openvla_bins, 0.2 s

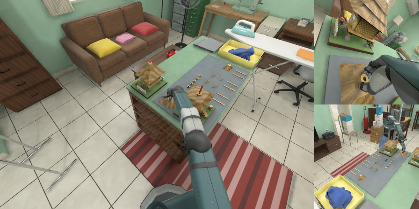R 98 -47 959, -2 58 81, -4 -81 58, 20, tips 15 30 124, 24 64 125, 6 64 125. Base. Head 72 54. Camera 799, 1 -59 -81

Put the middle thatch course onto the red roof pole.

128 121 119 128 128 128 13 128 128 128 128 128 128 128 128 128 128 128 128 128 128
